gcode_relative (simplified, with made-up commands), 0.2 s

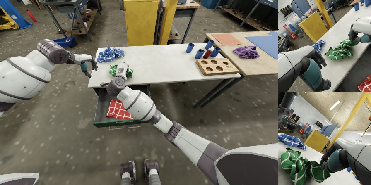R 718 53 928, 58 -16 -80, 77 -21 60, 0, tips 22 55 153, 33 66 155, 5 62 155. L 697 283 973, 0 1 -100, -94 34 0, 51, tips 21 -22 153, 30 -93 155, 6 -93 154. Base. Camera 179 -6 1444, 55 -5 -84, -9 -100 0

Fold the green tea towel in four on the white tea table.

T1 G91 G1 X4.5 Y-2.4 Z14.0 A0.0 B0.9 C0.3 S0.1
